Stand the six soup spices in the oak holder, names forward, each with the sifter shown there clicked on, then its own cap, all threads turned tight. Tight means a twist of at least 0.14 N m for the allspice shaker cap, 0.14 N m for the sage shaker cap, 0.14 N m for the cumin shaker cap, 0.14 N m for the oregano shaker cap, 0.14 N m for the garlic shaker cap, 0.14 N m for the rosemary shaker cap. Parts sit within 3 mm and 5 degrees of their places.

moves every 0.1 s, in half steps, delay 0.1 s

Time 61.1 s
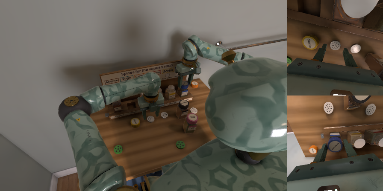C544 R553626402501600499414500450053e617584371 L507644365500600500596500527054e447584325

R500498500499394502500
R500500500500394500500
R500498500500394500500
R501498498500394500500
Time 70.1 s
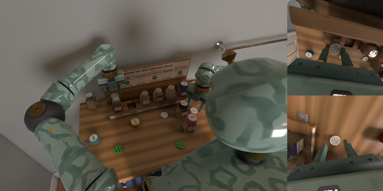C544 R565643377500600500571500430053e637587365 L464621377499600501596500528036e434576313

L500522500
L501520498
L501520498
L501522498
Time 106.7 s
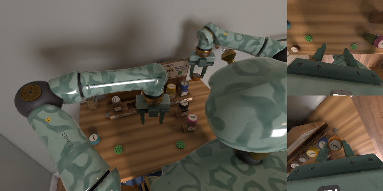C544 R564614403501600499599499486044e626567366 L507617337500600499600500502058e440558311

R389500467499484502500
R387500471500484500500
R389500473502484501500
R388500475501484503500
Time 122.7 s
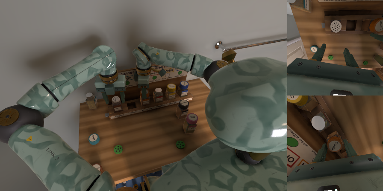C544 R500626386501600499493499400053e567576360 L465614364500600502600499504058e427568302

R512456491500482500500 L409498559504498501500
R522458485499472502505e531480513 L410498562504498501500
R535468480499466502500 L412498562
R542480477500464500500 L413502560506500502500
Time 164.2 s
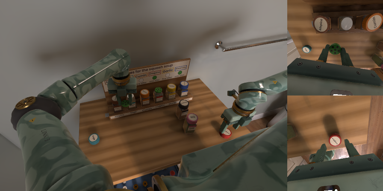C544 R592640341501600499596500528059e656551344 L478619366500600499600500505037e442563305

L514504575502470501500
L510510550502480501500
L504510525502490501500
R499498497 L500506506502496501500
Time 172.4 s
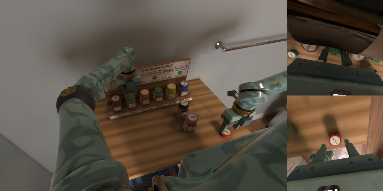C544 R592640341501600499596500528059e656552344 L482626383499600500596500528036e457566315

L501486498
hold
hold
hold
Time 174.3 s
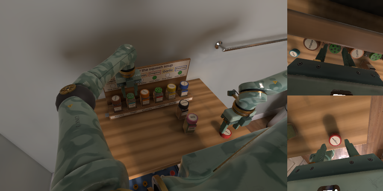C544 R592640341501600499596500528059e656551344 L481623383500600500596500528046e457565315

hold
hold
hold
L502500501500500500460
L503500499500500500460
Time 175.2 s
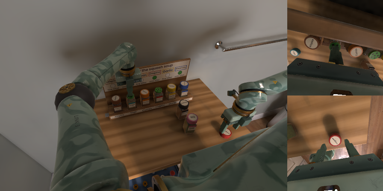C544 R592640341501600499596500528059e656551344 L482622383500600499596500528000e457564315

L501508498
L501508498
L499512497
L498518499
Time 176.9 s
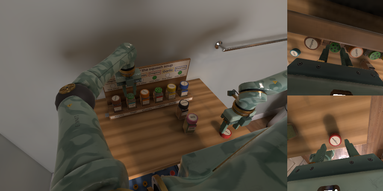C544 R592640341501600499596500528059e656551344 L482622383500600499596500528043e457564315

hold
hold
L501508498
L501516498
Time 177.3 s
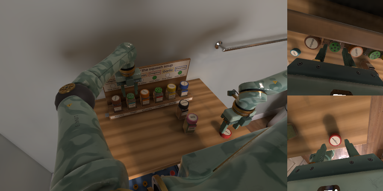C544 R592640341501600499596500528059e656551344 L482622383500600499596500528048e457564315

L501518498
L498514499
hold
hold
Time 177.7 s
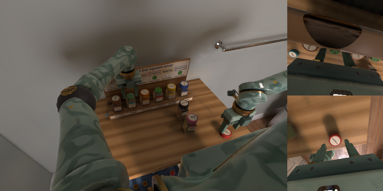C544 R592640341501600499596500528059e656551344 L481626383500600499596500528048e458566315

hold
L500500500500498500477
hold
hold
L501498498
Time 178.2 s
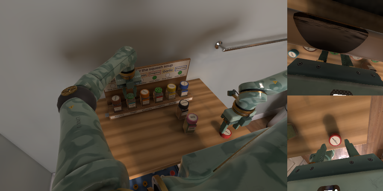C544 R592640341501600499596500528059e656551344 L481626383500600499596500528036e458566315

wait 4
L500494500
L500488500
L501486498
L501490498
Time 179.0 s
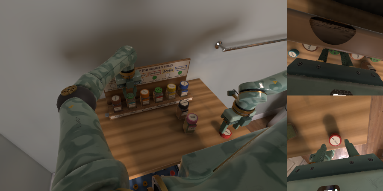C544 R592640341501600499596500528059e656551344 L481625383500600499596500528036e458565315

hold
hold
hold
L501506498
L501512498
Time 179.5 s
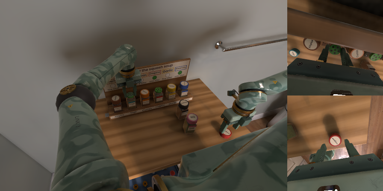C544 R592640341501600499596500528059e656551344 L482624383500600499596500528036e457565315

L500510500
L500504500500500500514
hold
hold
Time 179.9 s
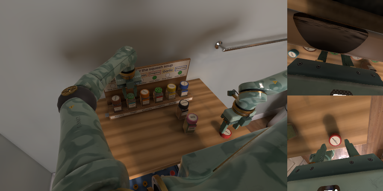C544 R592640341501600499596500528059e656551344 L482626383500600499596500528050e458566315

hold
R500502500 L499496497
R500514500 L497478497
R502526501 L493460491502498501510
R502530501 L470456466500492500500
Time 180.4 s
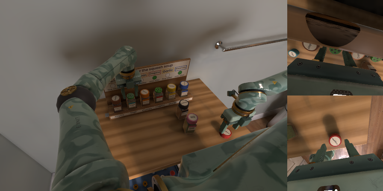C544 R592641341501600499596500528059e656552344 L481625382500600499596500528050e457565315

R500526500 L445466438500488500500
R498518499 L429482420500486500500
R498510499502500501480 L426494415500486500500
L426500414498484499500
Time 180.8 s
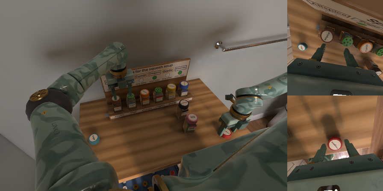C544 R592647341501600499596500528059e655555345 L472618372499600501594500535060e443562306

L426500414498484499500
L424506416498486499500
L426516416497486501500
R500502500500500500490 L429532420497484501500
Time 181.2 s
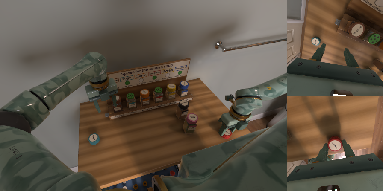C544 R592647341500600499596500528045e655555345 L457618355500600501589500545060e428561289

R500498500 L435548426498484499500
R500482500 L449570441500486500500
R499458502 L465582460500486500500
R492430506498502499500 L480574478500490500500
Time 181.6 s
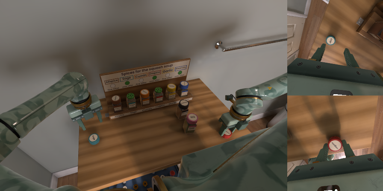C544 R592646341500600499596500528045e655555344 L444628340499600500584501554060e421563272

R481410512 L493554491500494500500
R467406522500502500500 L499530497
R453414532500502500500
R438428544
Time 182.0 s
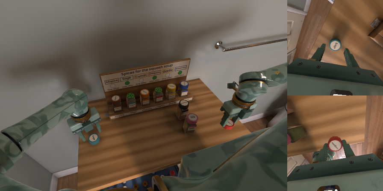C544 R589629344500600499596500526045e655546344 L441640337499600500581501559060e421568270

R425442550500502500500
R419458556
R415470559499502502500
R413480560499504502500
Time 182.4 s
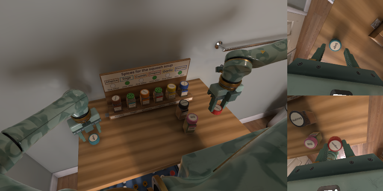C544 R574617354501600499597500525045e643539351 L441640337499600500581501559060e421568270

R413488560
R411494560
R410498562502502501500
R412500562
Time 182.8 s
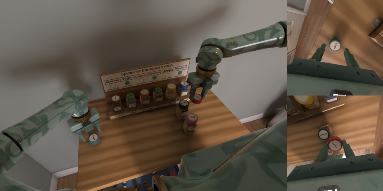C544 R556614366500600498597500524045e625539357 L441640337499600500581501559060e421568270

R414500563504502501500
R412500562504502501500
R412500562502502501500
R412500562502502501500
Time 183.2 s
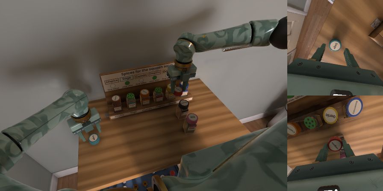C544 R537614379500600498598500522045e604541359 L441640337499600500581501559060e421568270

R420502559
R440504544504502501500
R463508527
R485508514
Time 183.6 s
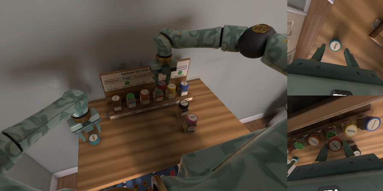C544 R520614390500600498598500521045e581546354 L441640337499600500581501559060e421568270

hold
hold
hold
hold
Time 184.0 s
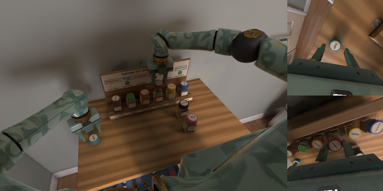C544 R518615392500600499598501520045e578548352 L441640337499600500581501559060e421568270

hold
R502498501
R501500503
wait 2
R501498498
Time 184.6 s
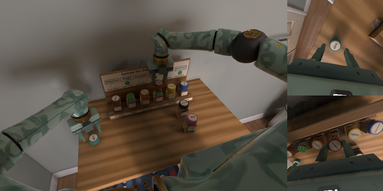C544 R518615392500600499598500520045e577548352 L441640337499600500581501559060e421568270

hold
R501508498
R501524498
R501536498499500497500
R501538498
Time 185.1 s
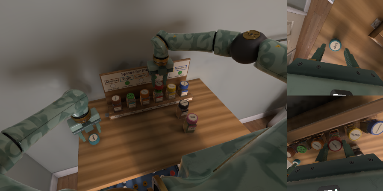C544 R518618392500600499598500520045e577549352 L441640337499600500581501559060e421568270

R500532500
R500522500
R500512500502522501500
R501506498502566501500
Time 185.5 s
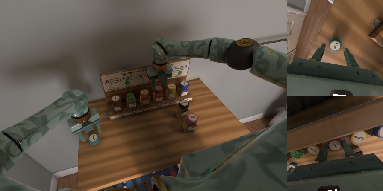C544 R518624392501600498598500520045e575554351 L441640337499600500581501559060e421568270

R503504499500598500500
R503504499500610500500
R503504499500614500500
R503504499500614500500
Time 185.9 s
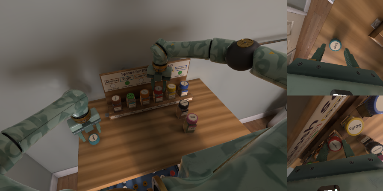C544 R518625392500600499593499463045e575554351 L441640337499600500581501559060e421568270

R503504497500614500500
R503504497500612500500
R503504497498612499500
R503504497498614499500
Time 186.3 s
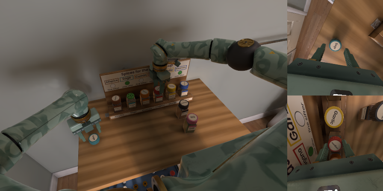C544 R518625392500600499537499407045e576554352 L441640337499600500581501559060e421568270

R503504497501614498500
R503504497501612498500
R503504497498612499500
R503504497498614499500
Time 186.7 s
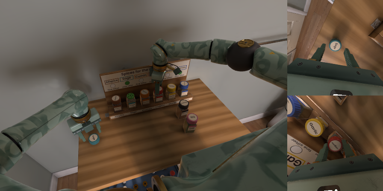C544 R518625392500600499459500409045e576555351 L441640337499600500581501559060e421568270

R501504496500614500500
R501502496501614498500
R501502496498596499500
R501502496498566499500
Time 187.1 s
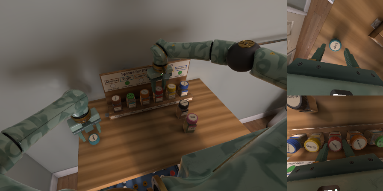C544 R518625392500600499406500466045e577555352 L441640337499600500581501559060e421568270

R501502496498536499510
R501502496499516497508
hold
hold
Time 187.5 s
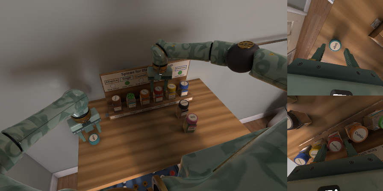C544 R518625391500600499400500498053e576556351 L441640337499600500581501559060e421568270

R503498499500474500500
R503500499499430502500
R502500501499398502500
R502500501500386500500
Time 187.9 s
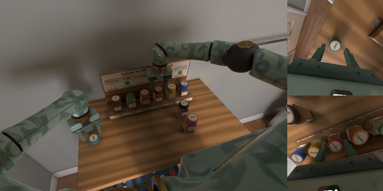C544 R518625391501600499403500476053e576556351 L441640337499600500581501559060e421568270

R500498500500384500500
R500498500500384500500
R500498500499384502500
R500498500499384502500
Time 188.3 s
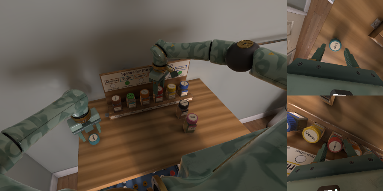C544 R518625391501600499451499413053e576555351 L441640337499600500581501559060e421568270

R502500501500386500500
R501500498500386500500
R501498498498384499500
R500498500498384499500
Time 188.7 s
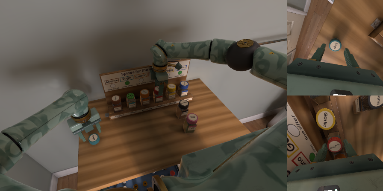C544 R518626391501600499532499405053e576554351 L441640337499600500581501559060e421568270

R500500500499384502500
R501500498499384502500
R501500498500384500500
R501498498500384500500
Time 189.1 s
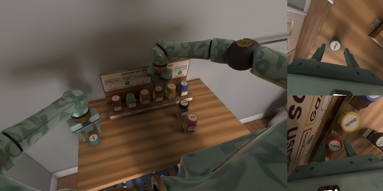C544 R518626392500600499592499460053e576554351 L441640337499600500581501559060e421568270

R500498500500410500500
R500498500500454500500
hold
R501500498
